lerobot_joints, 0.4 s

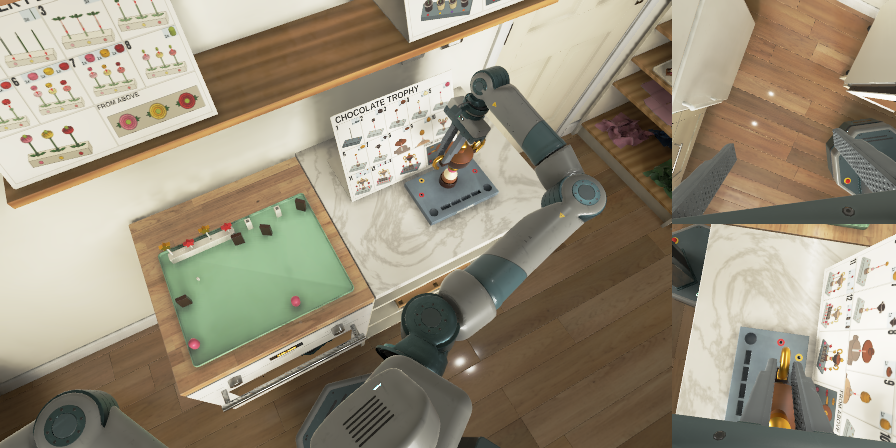R joints 83 114 -75 87 -73 97 98, 244 -769 1075, 14 22 -97, 84 -54 0, 20. L joints 99 -6 90 91 81 91 95, 559 553 1072, 0 0 -100, 0 -100 0, 128. Torso joints 732. Base. Camera 119 8 2063, 25 -38 -89, -85 -52 -2
{"right_j1.pos": 82.8, "right_j2.pos": 114.5, "right_j3.pos": -74.9, "right_j4.pos": 87.0, "right_j5.pos": -72.6, "right_j6.pos": 96.8, "right_j7.pos": 97.5, "right_grip.pos": 16, "left_j1.pos": 99.4, "left_j2.pos": -6.5, "left_j3.pos": 89.6, "left_j4.pos": 91.1, "left_j5.pos": 80.7, "left_j6.pos": 91.3, "left_j7.pos": 95.3, "left_grip.pos": 100, "t1.pos": 732.5, "forward.pos": 0.0, "left.pos": 0.0, "turn_left.pos": 0.0}

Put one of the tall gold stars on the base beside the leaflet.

{"right_j1.pos": 83.4, "right_j2.pos": 113.5, "right_j3.pos": -74.0, "right_j4.pos": 97.9, "right_j5.pos": -71.9, "right_j6.pos": 94.6, "right_j7.pos": 109.0, "right_grip.pos": 16, "left_j1.pos": 99.3, "left_j2.pos": -6.5, "left_j3.pos": 89.6, "left_j4.pos": 91.1, "left_j5.pos": 80.7, "left_j6.pos": 91.3, "left_j7.pos": 95.3, "left_grip.pos": 100, "t1.pos": 732.9, "forward.pos": 0.1, "left.pos": 0.0, "turn_left.pos": 0.0}
